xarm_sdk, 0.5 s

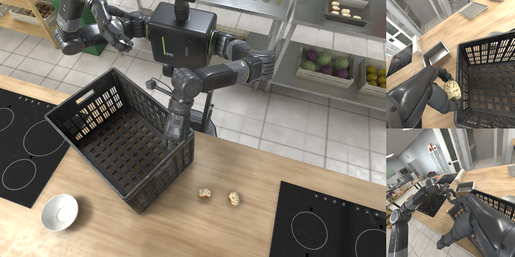R 325 -47 594, -22 83 -52, 97 22 -5, 96, tips 15 -12 123, 21 106 124, 4 106 125, -13 107 122, -28 104 102. L 546 154 386, -15 -14 -98, -98 -8 16, 50, tips 15 -13 124, 23 -78 125, 6 -79 125, -10 -42 57, -22 -41 52. Camera 892 339 1134, -46 -14 -87, -31 95 1
right.set_servo_cartesian([324.6, -47.2, 593.9, -174.2, -58.6, 98.0])
right.set_gripper_position(850)
right.move_thumb(14.9, -12.0, 123.1)
right.move_index(21.1, 105.6, 124.2)
right.move_middle(3.9, 106.3, 125.3)
right.move_ring(-12.5, 106.7, 121.6)
right.move_little(-28.1, 104.3, 102.2)
left.set_servo_cartesian([545.8, 154.1, 385.5, 170.5, -7.0, -84.0])
left.set_gripper_position(445)
left.move_thumb(15.0, -13.0, 124.3)
left.move_index(23.4, -77.8, 125.0)
left.move_middle(6.1, -78.6, 125.2)
left.move_ring(-10.1, -42.0, 57.4)
left.move_little(-21.8, -41.0, 52.0)

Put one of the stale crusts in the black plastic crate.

right.set_servo_cartesian([324.0, -46.2, 594.1, -174.4, -58.6, 98.1])
left.set_servo_cartesian([547.1, 140.6, 389.8, 169.9, -7.0, -84.4])
left.set_gripper_position(312)
left.move_thumb(15.2, -19.8, 123.8)
left.move_index(23.2, -74.8, 124.6)
left.move_middle(6.2, -75.0, 124.4)
left.move_ring(-10.2, -42.1, 57.3)
left.move_little(-21.1, -41.2, 52.6)
